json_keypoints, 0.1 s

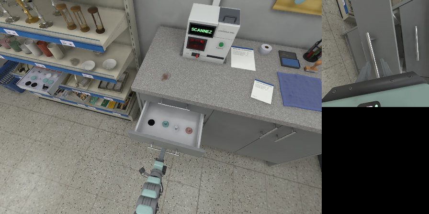R 374 242 661, 61 61 -50, 35 36 87, 34. Base. Head 60 60. Camera 254 58 1603, 25 43 -87, 87 -50 0
{"arm": {"points": [300.0, 168.5, 720.9, 364.2, 232.1, 637.6, 383.2, 251.1, 684.0]}, "base": [0.0, 0.0, 0.000], "head": [1.046, 1.046]}

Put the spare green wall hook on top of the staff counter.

{"arm": {"points": [287.8, 160.6, 753.0, 354.5, 220.2, 666.5, 371.2, 248.1, 723.6]}, "base": [-0.1, 0.2, 0.000]}
